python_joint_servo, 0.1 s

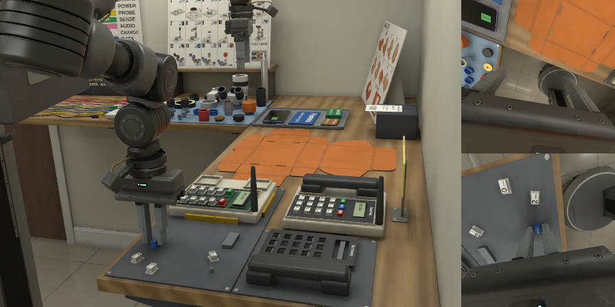R joints 95 39 -116 124 -68 -9 90, 415 -263 823, 0 0 -100, -99 15 0, 17. L joints -46 135 44 106 -71 25 143, 495 396 1029, 0 0 -100, 0 -100 0, 110. Torso joints 699. Base. Camera 691 -1047 1240, -16 94 -31, 99 15 -5
right.servo_j([1.654, 0.682, -2.028, 2.160, -1.194, -0.163, 1.578])
right.gripper.move(0.017)
left.servo_j([-0.804, 2.349, 0.776, 1.852, -1.238, 0.434, 2.493])
left.gripper.move(0.110)
torso.move(0.699)
base.move(0.000, 0.000, 0.000)

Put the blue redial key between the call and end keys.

right.servo_j([1.653, 0.680, -2.028, 2.157, -1.194, -0.162, 1.577])
right.gripper.move(0.008)
left.servo_j([-0.805, 2.349, 0.776, 1.851, -1.237, 0.434, 2.492])
